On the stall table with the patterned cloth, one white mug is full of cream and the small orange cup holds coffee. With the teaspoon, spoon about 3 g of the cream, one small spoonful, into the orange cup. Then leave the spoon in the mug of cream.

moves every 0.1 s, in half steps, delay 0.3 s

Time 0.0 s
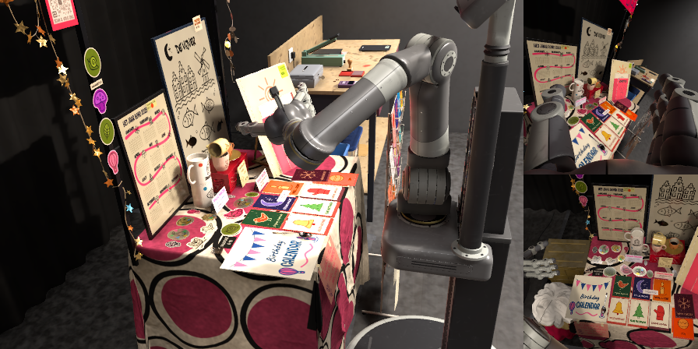C526 R501602544476507597593472525153t500408676i530590678m500590678r470590678e593573535

hold
Ri500503499r500503499
Ri500513494r500513494
Ri500520490r500520490
Ri500527483r500527483
Ri500521485r500521485
Ri500514489r500514489
Ri500507494r500507494
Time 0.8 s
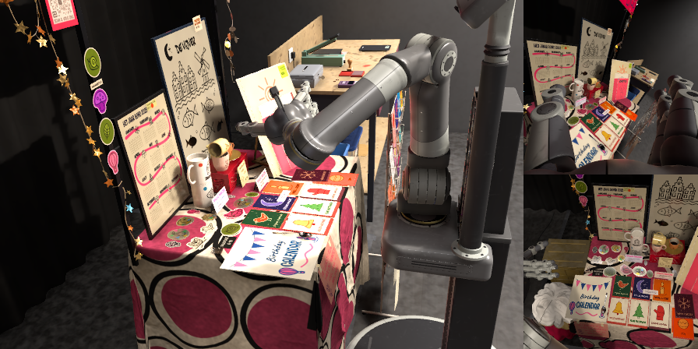C526 R501602544476507597593472525153t500408676i530606671m500590678r470606671e593573535

hold
Rt500501500m500499500
R501508504495500497500t500509500m500491500
R500524512491498491500t500512500m500488500
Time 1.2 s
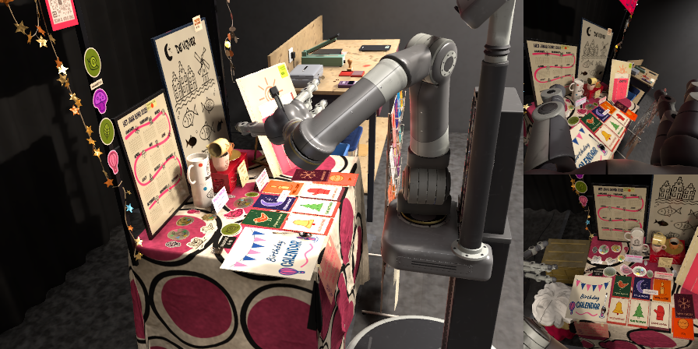C526 R501602544476507597593472525153t500407676i530624658m500590678r470624658e593573535

R501540522484496486500t500511499m500489499
R500554528477496481500t500509499m500490499
R501562532473496480500t500507500m500489500
R499566533471496478500t500507500m500488500
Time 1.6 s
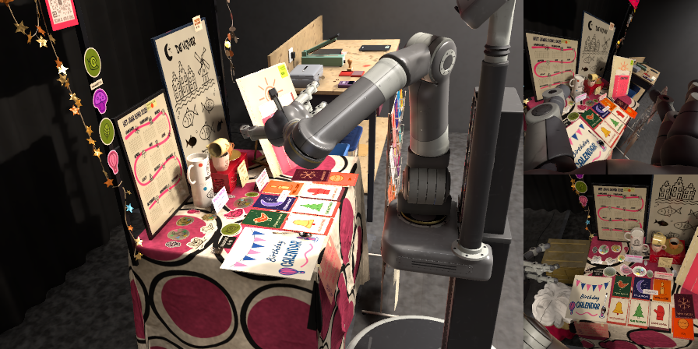C526 R501606546476513596591469527139t500417677i530624657m500579679r470624657e593573537

R501564534470494476500t500507500m500488500
R501564534470494476500t500507500m500488500
R499564535469496478500t500508500m500488500
R499566533471496478500t500508499m500488500
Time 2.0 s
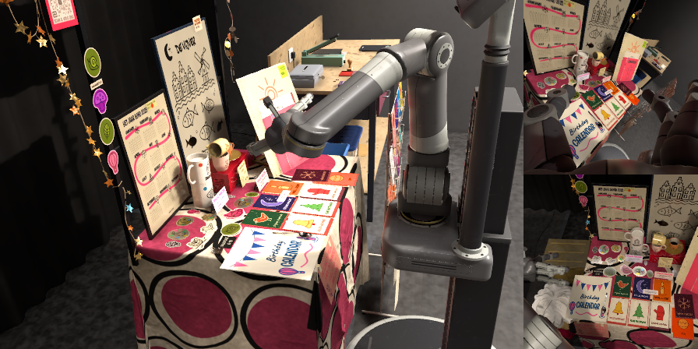C526 R501619552477532592586462535120t500425676i530625657m500568678r470625657e594571544

R499566533471494478500t500509500m500488497
R499564535471494478500t500509500m500488492
R499564536471496478500t500510500m500487486
R499566535471496478500t500510500m500488486
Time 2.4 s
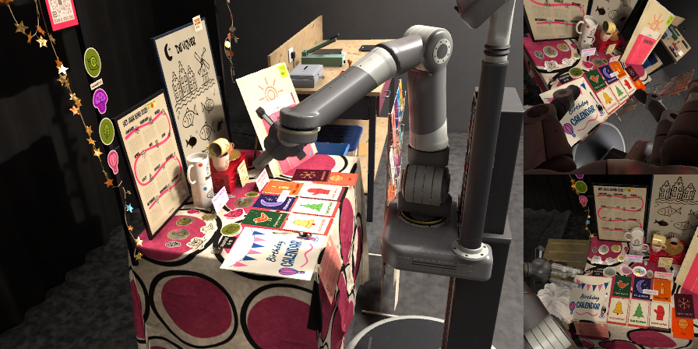C526 R501636560482557580576456548093t500435676i530625657m500551678r470625657e596571551

R499566533471494478500t500510500m500489491
R499564535471494478500t500510495m500490495
R497566537471494478500t500512490m500492499
R497566535471494478500t500512485m500494499
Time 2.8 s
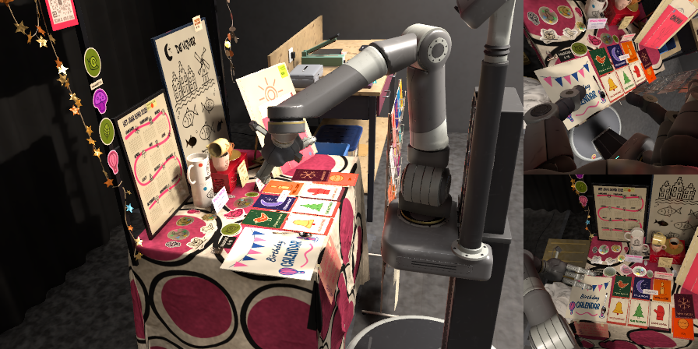C526 R500651567491575565566455560065t500445676i530625657m500534663r470625657e595570554

R499566535471496480500t500513486m500495500
R499566536471496480500t500510491m500496500e452512460
R497566537473496478500t500507496m500497500e439518454
R497566533473494478500t500505499e426524464
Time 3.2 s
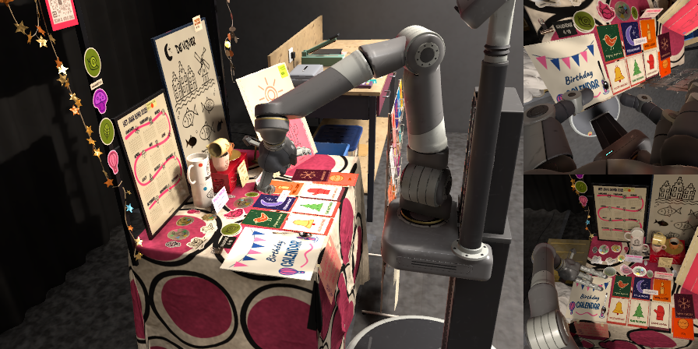C526 R500667574504588547556459572041t500461664i530625657m500524660r470625657e591571551

R499570535471496478500t500505501
R497568537471496480500t500508501
R497568535471494480500t500506500
R499570535473494480500t500500499m500499500
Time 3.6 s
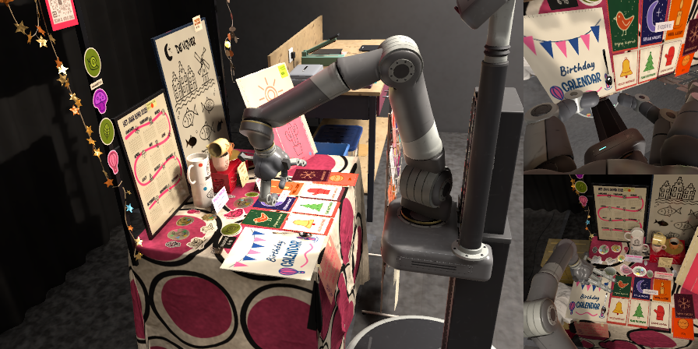C526 R500682582519594528546466582028t500470657i530625657m500521660r470625657e577575542

R499570535473496478500t500501499i500498502m500495498r500498502
R497568535473496478500t500502500i500501500m500499500r500501500
R498558531475496483500t500503499i500498501m500496498r500498501
R499544522482498488500t500502500i500500499m500502501r500500499
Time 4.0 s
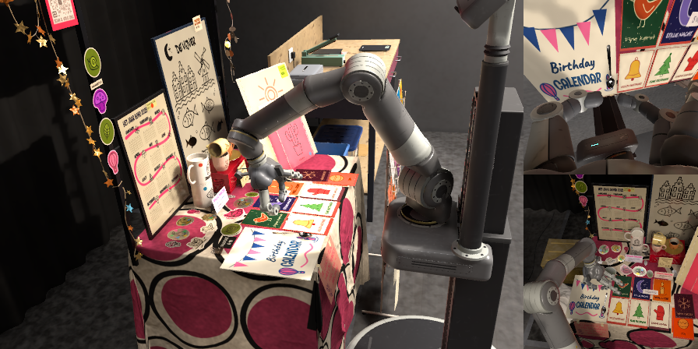C526 R500697589534594509539478589023t500475658i530625657m500520660r470624657e556584542

R502524512491498493500i500501499r500501499
R501510504m500503501
R500500502500500500500
R500498500
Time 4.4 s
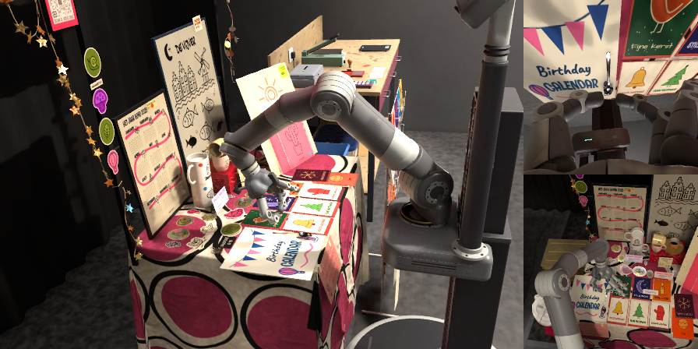C526 R500709594546589495534488593018t500477657i530620661m500518659r470620661e539596549

R500500500
R502514500
R502538502
R503554504
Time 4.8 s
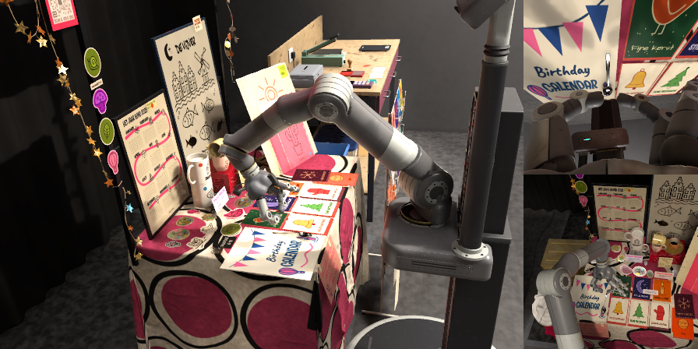C526 R500709595546588494534488593020t500477658i530623659m500520660r470623659e537597550

R505558503
R504552501
R502542500500498502500
R500526500
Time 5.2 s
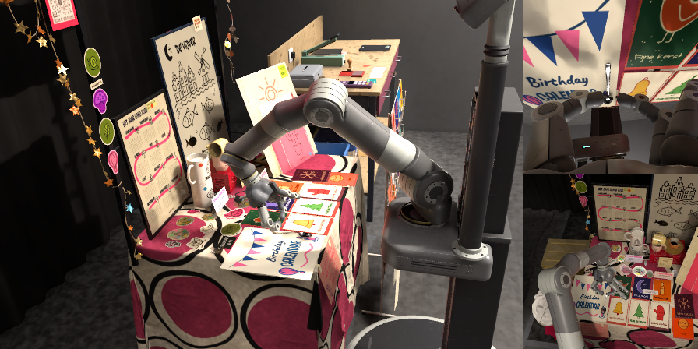C526 R500718595547588494534488593020t500477658i530623658m500520660r470623658e534601550

hold
hold
hold
R498502500t500505500i500502498m500495500r500502498
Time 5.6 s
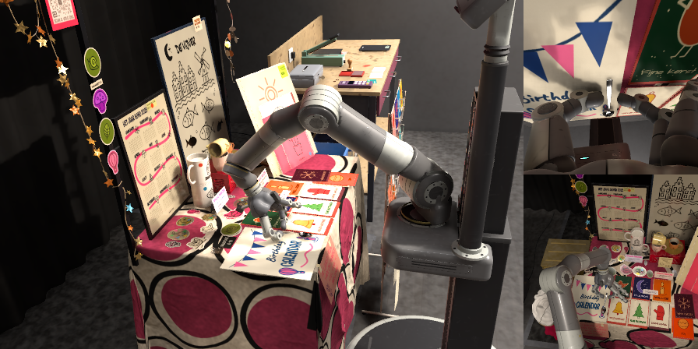C526 R501726595546588495533488594020t500477658i530623658m500520660r470623658e530605551

R500504500
R500504500t500505500m500495500
Rt500503501i500502498m500495500r500502498
Rt500503501m500495500
Rm500495500
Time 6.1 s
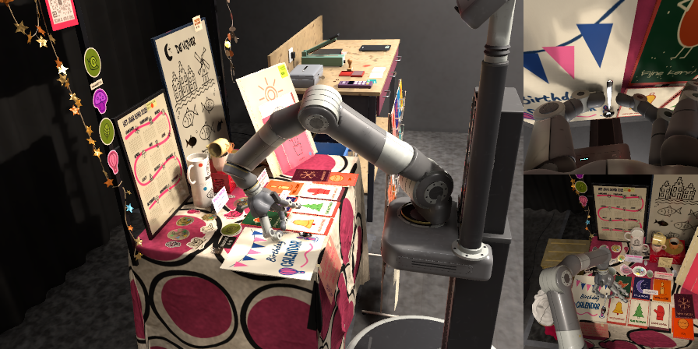C526 R500726595546589495533489594014t500480657i530623659m500517660r470623659e530605551

Rt500503500m500495500
Rt500504500m500495500
hold
Rt500499500m500498499
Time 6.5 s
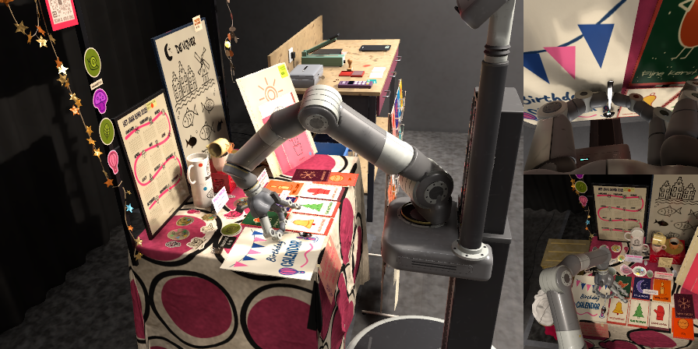C526 R500726595546589494533489594005t500484658i530622659m500512660r470622659e530605551

Rt500501499i500500499m500495496r500500499
Ri500496503m500494496r500496503
Rt500503499i500494505r500494505
R502498500i500495503r500496503
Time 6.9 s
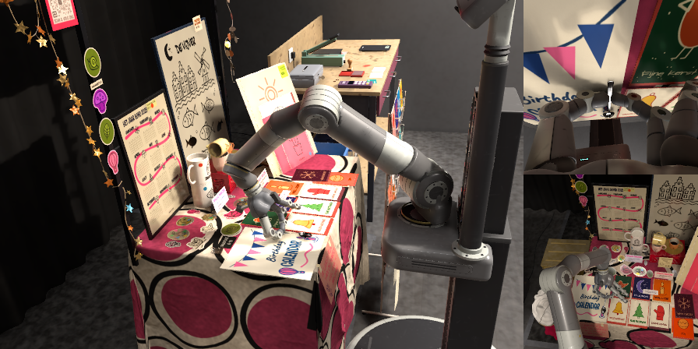C526 R500726595546589495533489594001t500486658i530622660m500510661r470622660e530605551

R502488500i500497502r500497502e496490499
R500476500t500502499m500495498e496476499
R500466500m500496498r500501499e496466501
R500458500i500505496m500497498r500505496e500460500
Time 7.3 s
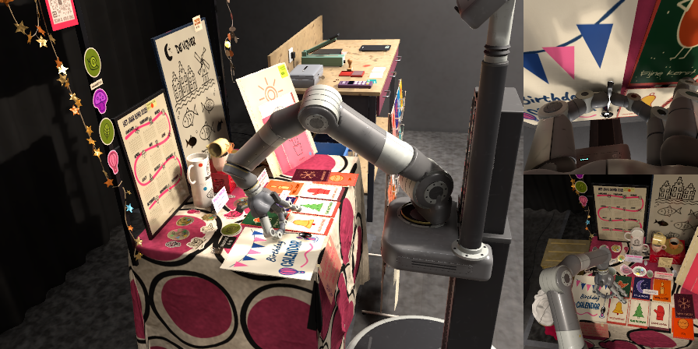C526 R500726595546589495533489594001t500485658i530614666m500509660r470614666e530605551

R500450500i500507495r500507495e502456500
R500448500e504454501
R500456502i500507495r500507495e500458502
R500460502e498462500
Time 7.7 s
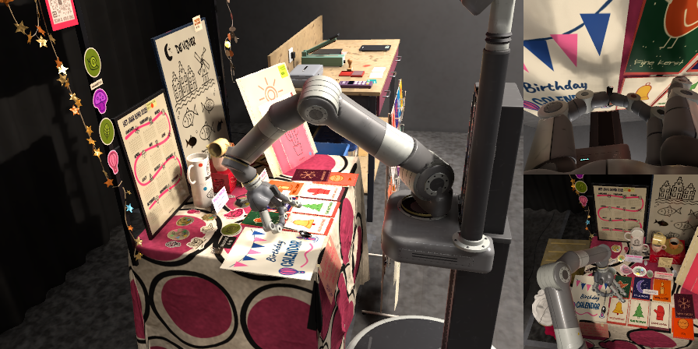C526 R500719595546589495533489594001t500485658i530608670m500509660r470608670e530597550

R500460500e498462500
R500458498e500460500
R500460500e498462500
R500460500e498462500
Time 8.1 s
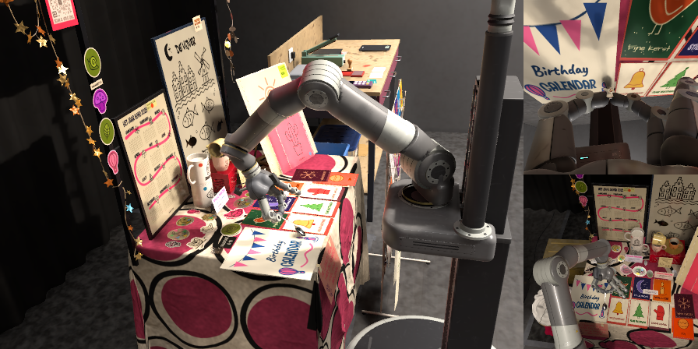C526 R500708595546589495533489594001t500485658i530615666m500509660r470615666e531588550

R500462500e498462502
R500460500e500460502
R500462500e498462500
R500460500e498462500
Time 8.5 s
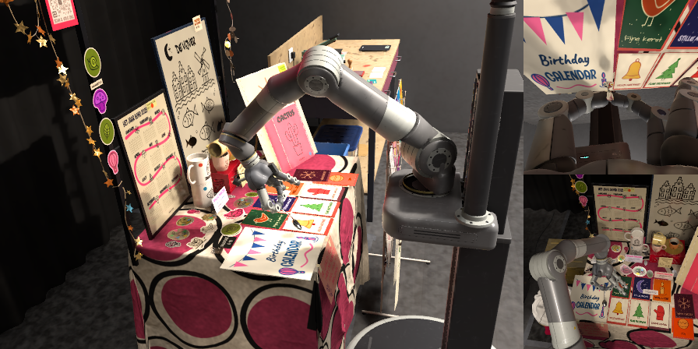C526 R500699595546589495533489594001t500485658i530616665m500509660r470616665e531579550

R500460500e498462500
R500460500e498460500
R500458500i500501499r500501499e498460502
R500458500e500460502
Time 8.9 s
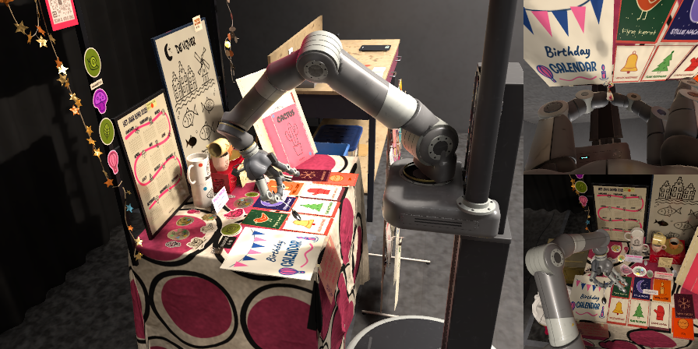C526 R500691595546589495533489594000t500485658i530616665m500508660r470616665e531570550

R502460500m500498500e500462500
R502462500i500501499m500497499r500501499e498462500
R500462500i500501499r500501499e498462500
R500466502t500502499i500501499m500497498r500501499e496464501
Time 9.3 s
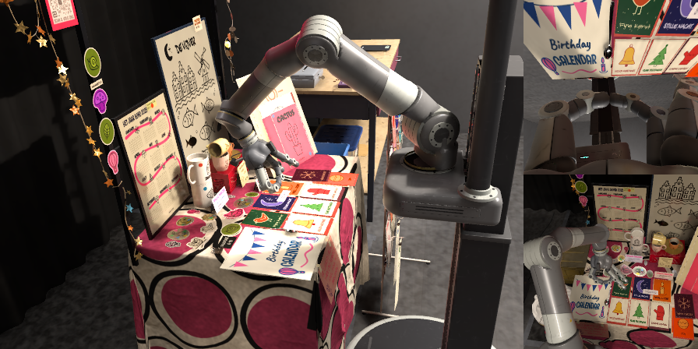C526 R500681595546589495533489594000t500486657i530615666m500507659r470615666e531561550

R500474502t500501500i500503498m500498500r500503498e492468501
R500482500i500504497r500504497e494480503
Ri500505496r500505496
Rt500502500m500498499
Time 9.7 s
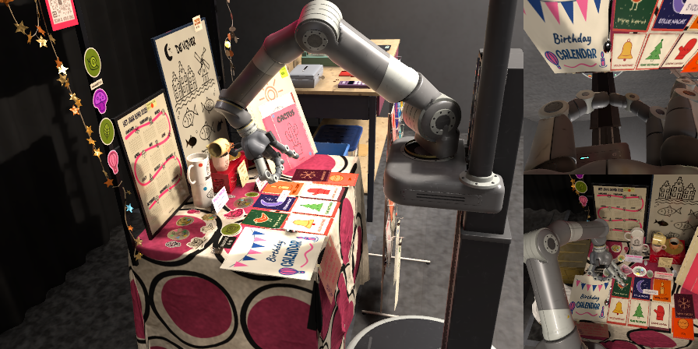C526 R500673595546589495533489594000t500486657i530611668m500506659r470611668e530552550

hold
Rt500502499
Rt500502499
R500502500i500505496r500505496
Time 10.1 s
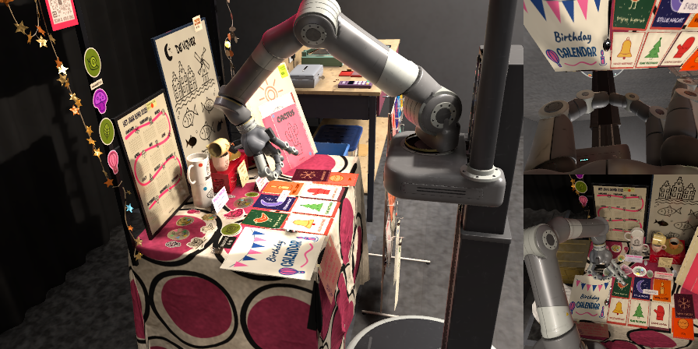C526 R500671595546589495533489594000t500486658i530612667m500506660r470612667e530550550

R495520505500502500500t500499499m500502499
R489542510t500495500i500509493m500509500r500509493
R484568514500504500500t500491500m500513500
R480586515500504500500i500506495m500511501r500506495
R478594517500504500500i500505496r500505496
R476596518500504502500i500505495m500503500r500505495
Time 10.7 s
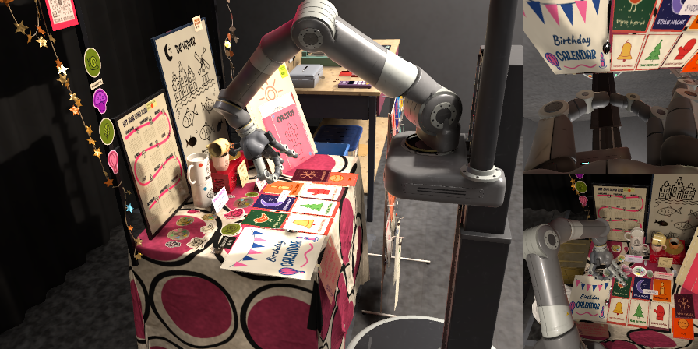C526 R499676596546589494534488593001t500485657i530614666m500509659r470614666e527553551

R477596520500504502500i500504496r500504496
R479594519500504502500i500503497r500503497
R480588515500504502500i500503497r500503497
R484578512501504504500
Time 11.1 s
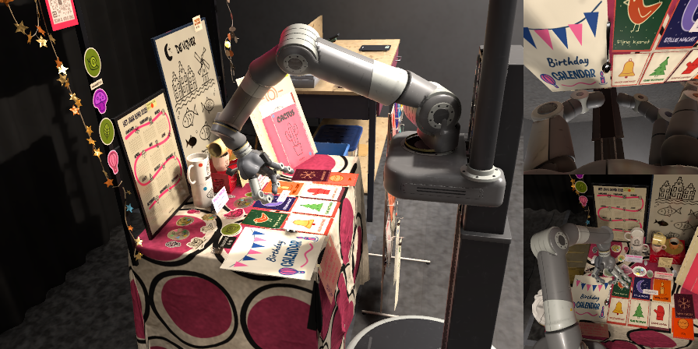C526 R494696600547588492537488592019t500478657i530622659m500520660r470622659e517569556

R491566507
R498554502i500503497r500503497
R500540500
R500530500i500503497r500503497
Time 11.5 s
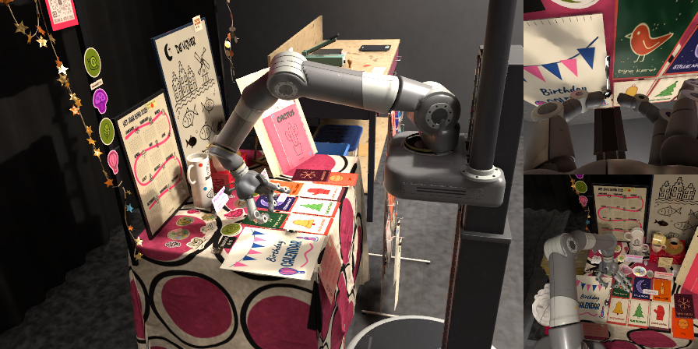C526 R490715603547588491539489591020t500477658i530620661m500520660r470620661e511586562

R500516500i500503497r500503497
Ri500503497r500503497
Ri500503497r500503497
Ri500503497r500503497
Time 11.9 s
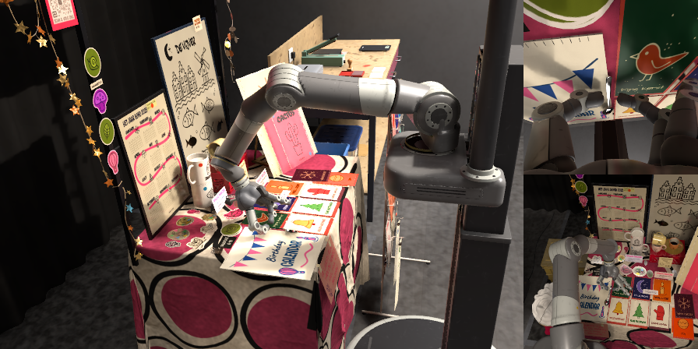C526 R490724603546588491540489591020t500477658i530619662m500520660r470619662e509593564

R500500500t500504500i500508493m500496500r500508493
R500504500502500500500t500505500m500495500
R500508498504500497500
Rt500504500m500495500
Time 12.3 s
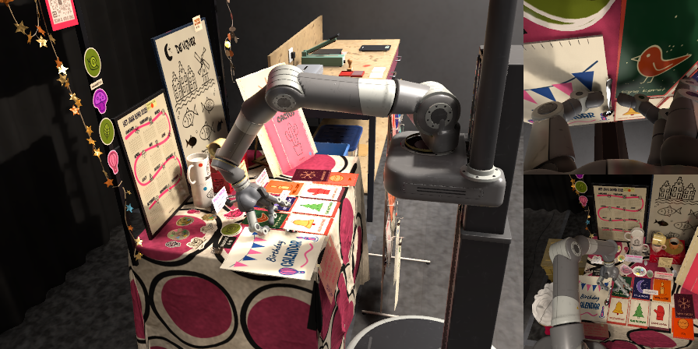C526 R490726603545589491540489591020t500477658i530616664m500520660r470616664e509593564

Ri500503497m500495500
Rt500502501m500495500
Rt500503501m500495500
Rt500503501m500495500
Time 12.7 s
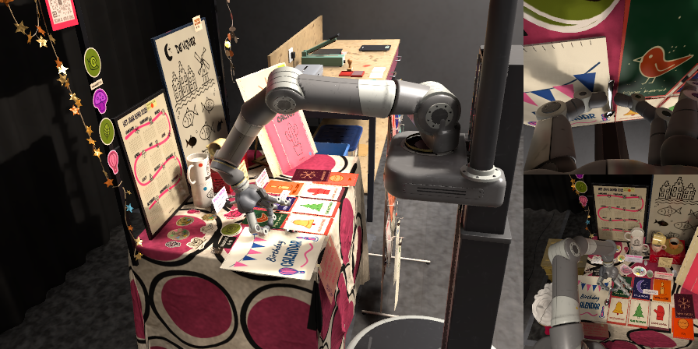C526 R490726603546588492540487591009t500483657i530622659m500514660r470622659e509594563

Rt500504501m500496500
Rt500499501m500499500
Rt500500499i500503498m500497498r500501499
R502504502t500501499i500498501m500495496r500497502
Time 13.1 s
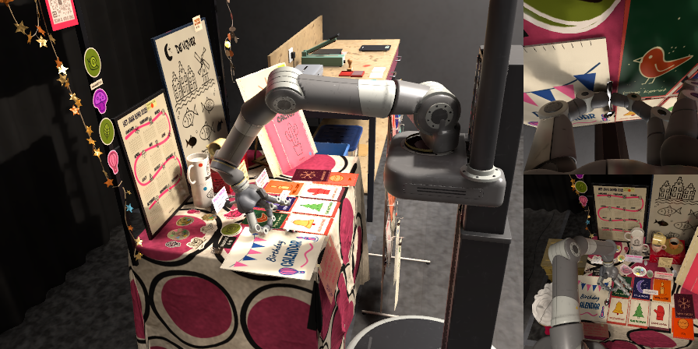C526 R489726603546588492540487591001t500485657i530621660m500509660r470622659e509594563

Ri500495504r500494505
Ri500492506m500495497r500494505
R502494502i500492506r500496503
R502486502i500492506
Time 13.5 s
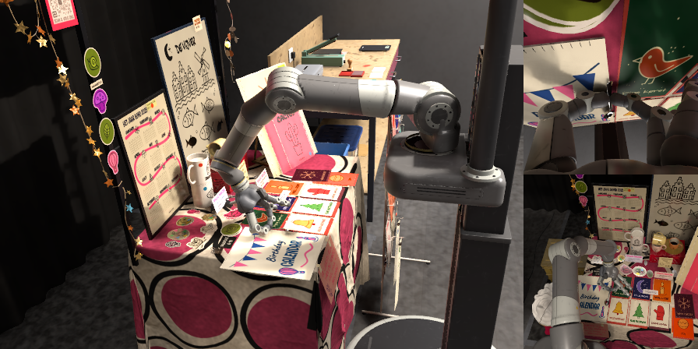C526 R490726603546588492540487591000t500486657i530620661m500509660r470618663e509594563

R500480500i500492505m500497499
R500478500t500502500i500494504m500497499r500499501
R500474500i500495503r500498501
R500468500t500502499i500495503
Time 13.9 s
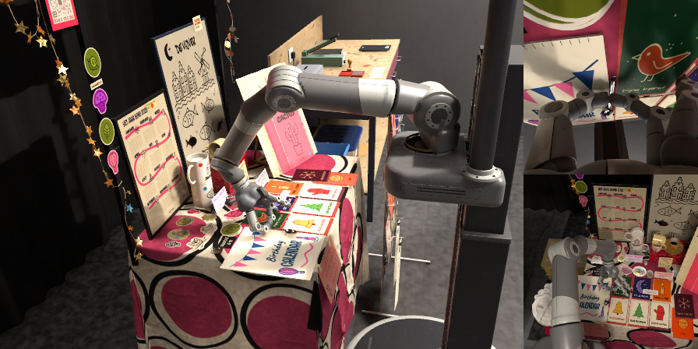C526 R490725603546588492540487591000t500486657i530611668m500506659r470612667e509593563

R500458500t500502499m500496498r500498501
R500454500r500496502
R500452500t500502499i500498501r500495503
R500452500t500501500i500500499m500498500r500497502
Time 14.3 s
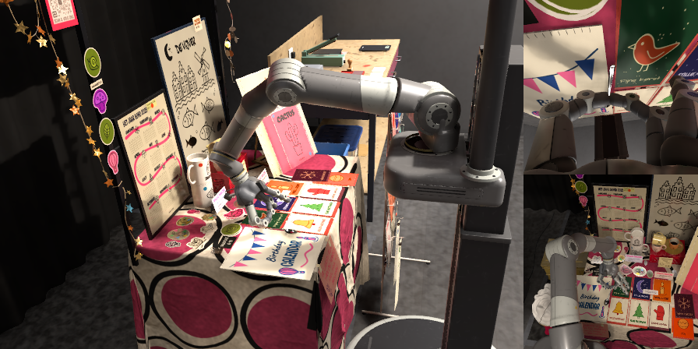C526 R490718603546588492540487591000t500487657i530604672m500506659r470610669e510589562

R500452500i500503498r500499500
R500452500i500506496m500498499r500502498
R500456500t500502499i500506497r500503498
R500462500i500505497r500504498
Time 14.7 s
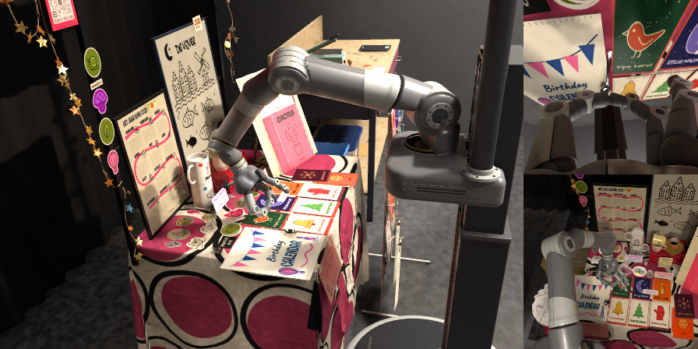C526 R490707603546589493540487591000t500486657i530602673m500506660r470606671e512581560

R500478500r500503498
R500492500
hold
hold
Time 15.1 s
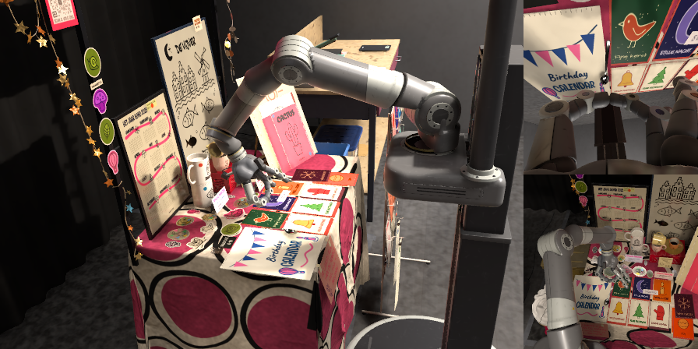C526 R490698603546589493540487591000t500486657i530609669m500506660r470609669e515574559

R510518497501502506500t500500499i500502499m500500499r500502499
R519536493502504512500t500496500i500507495m500506500r500507495
R529556490505506520500t500492501i500512491m500512500r500511492
R535568487507508523500t500491501i500513490m500513501r500512491
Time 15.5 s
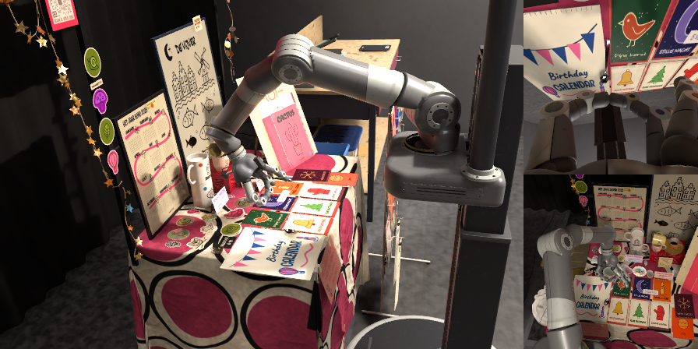C526 R490698603546589493540487591000t500486657i530610668m500506660r470610668e515573559

R536570487507506523500t500494500r500509493
R531564490505504521500t500497500m500504500
R517554493
R506544497501502504500
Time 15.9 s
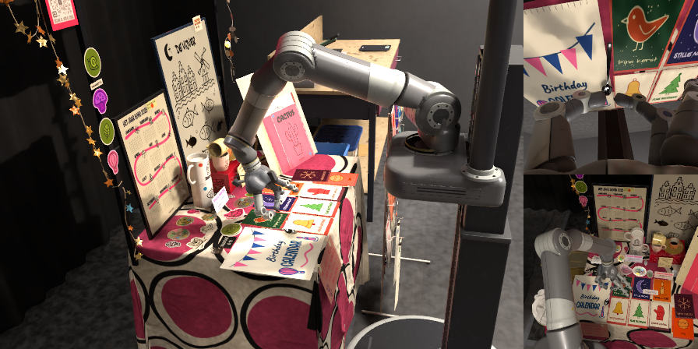C526 R496712601533594494546490588016t500479658i530623658m500518660r470622659e516571557

R500536498
R500526500
R500514500
hold
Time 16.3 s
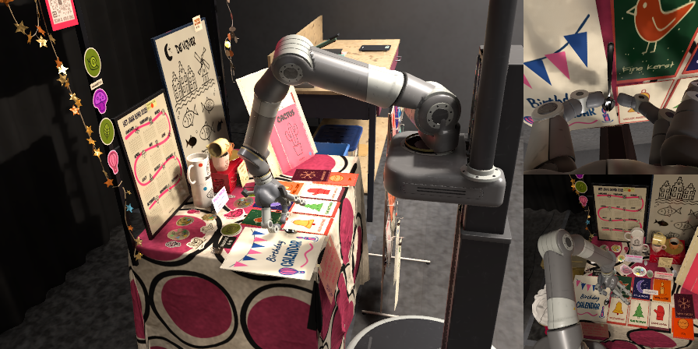C526 R499723599525597495548492587020t500478658i530625657m500520660r470625657e515574559

R500500500
hold
Rt500506500m500496500
Rt500507500m500495500
R500500500
